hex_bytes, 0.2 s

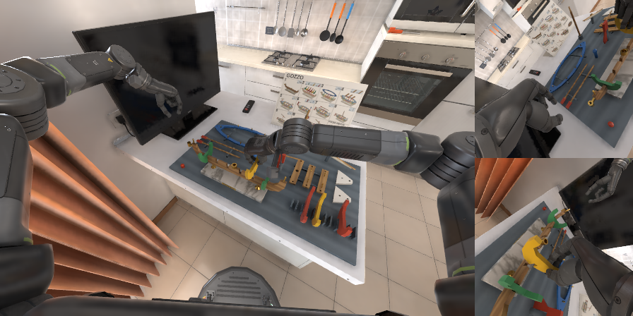R 69 437 390, 13 95 27, -88 -1 47, 6, tips 16 35 125, 24 55 126, 6 56 125, -10 43 56, -22 42 51. L -260 347 576, 1 100 0, -83 1 -55, 13, tips 15 -27 124, 16 -67 126, 6 -43 74, -10 -40 66, -22 -39 60. Base. Head 3 47. Camera 1481, 0 73 68, 100 0 0

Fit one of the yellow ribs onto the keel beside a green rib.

81C80283C7F77EC7F7FFF800800800800800800800800800800800800800800800800800800800800800DE5800800800800800800800800800800800800800800800800800800800800
